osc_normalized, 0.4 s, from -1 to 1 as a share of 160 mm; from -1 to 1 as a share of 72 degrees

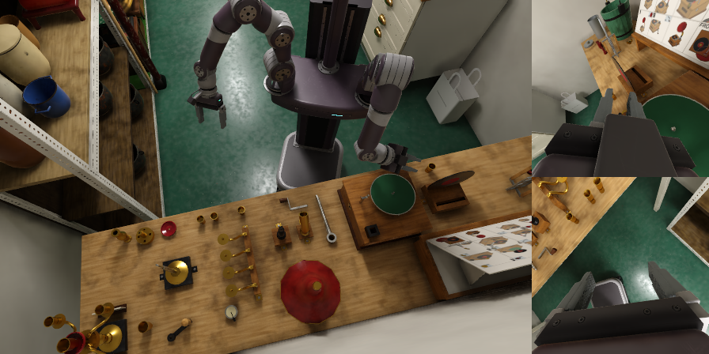R 287 -422 232, 43 5 -90, -15 -98 -13, 94. L 339 365 255, -14 88 -46, 86 -12 -49, 28. Base. Camera 919 -3 1289, -38 -13 -92, -22 97 -5

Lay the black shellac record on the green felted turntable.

[0.000, 0.002, 0.001, 0.000, 0.000, 0.000, -1.00, -0.002, 0.207, -0.027, -0.065, -0.139, 0.157, 0.34, 0.000, 0.000, 0.000]
